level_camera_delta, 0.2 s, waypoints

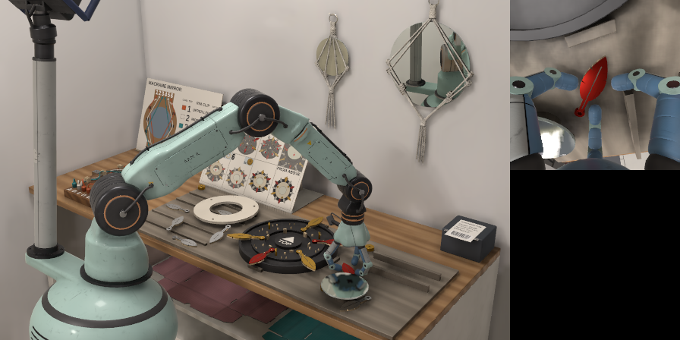R 245 930 1533, 0 100 0, 100 0 6, 45, tips 0 -31 133, 26 15 133, -27 16 133. Base. Camera 950, -1 38 92, 100 2 0

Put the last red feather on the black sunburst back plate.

R500506500500500500501t500500500i500500500m500500500 B500500500
